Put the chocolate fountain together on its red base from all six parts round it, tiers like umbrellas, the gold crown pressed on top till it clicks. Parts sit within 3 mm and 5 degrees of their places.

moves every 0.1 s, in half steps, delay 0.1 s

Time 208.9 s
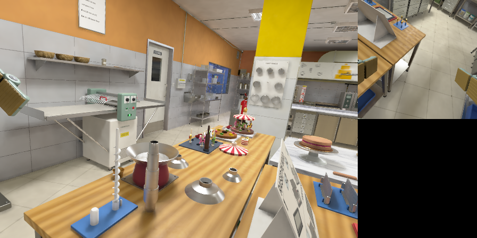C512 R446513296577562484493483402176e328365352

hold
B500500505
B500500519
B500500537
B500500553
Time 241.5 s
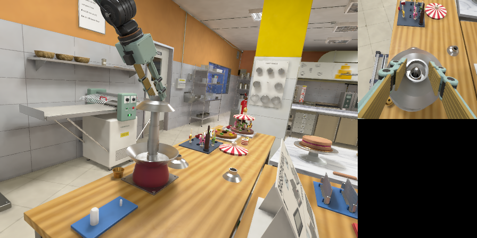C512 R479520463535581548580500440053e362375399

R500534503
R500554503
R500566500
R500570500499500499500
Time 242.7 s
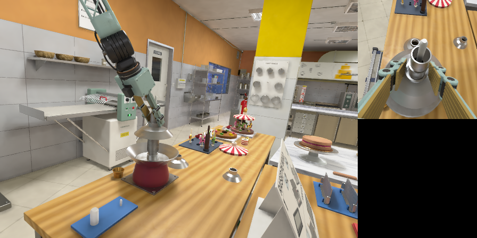C512 R479551463536581547580500440053e382386405

R499550499
R500550500
R499542499
R499532499
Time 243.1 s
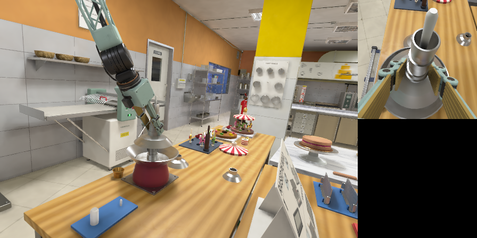C512 R479561463536580547580500440053e389392407

R500522500
R500512500
hold
hold
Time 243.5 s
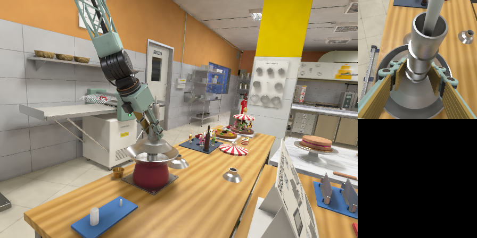C512 R479564463536581547580500440053e392393407

hold
R500498500500500500529
hold
hold
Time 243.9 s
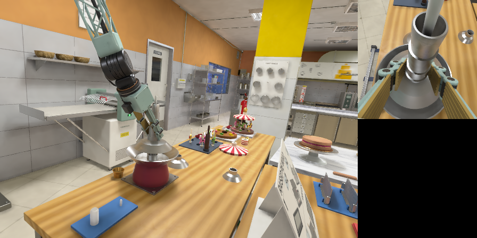C512 R479564463536581547580500440063e392393407

hold
hold
hold
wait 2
R489492486
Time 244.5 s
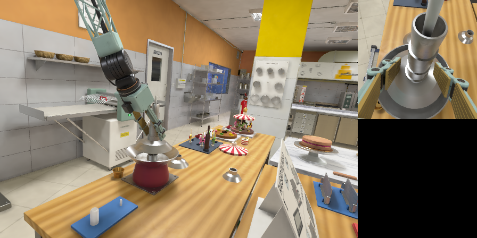C512 R479564463536581547580500440082e391393407

R478480469500498500500
R469462443500492500500
R474454428499486501497
R501454426500482503500
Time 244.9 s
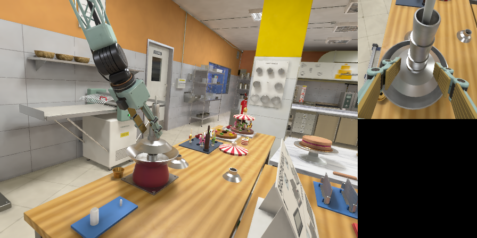C512 R474557453534580549583499444082e385388399

R527458431500480503500
R560468444499476504497
R584474460497474503496
R599490489499472501500
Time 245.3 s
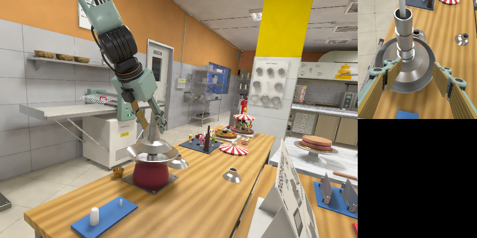C512 R484549442524581553591500458075e389389389

R604504521499472501500
R596516549499470499500
R586524570500470497500
R570530583501472496500
